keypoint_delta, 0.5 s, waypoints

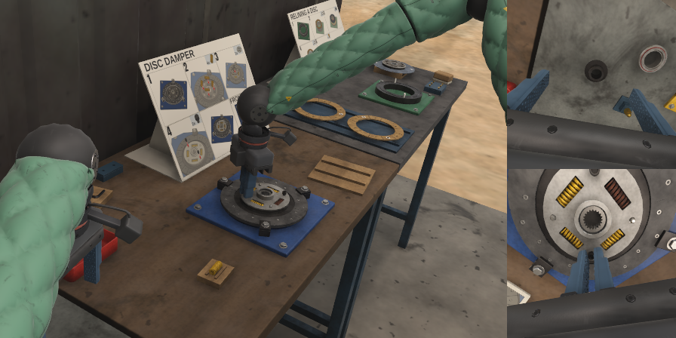R 64 653 1076, 0 100 1, 49 1 -87, 9. L -182 531 550, 0 100 0, -32 0 -95, 110. Camera 707, 6 48 87, 99 -12 0

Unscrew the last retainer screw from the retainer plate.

R501500500493500475504500524 L500500500
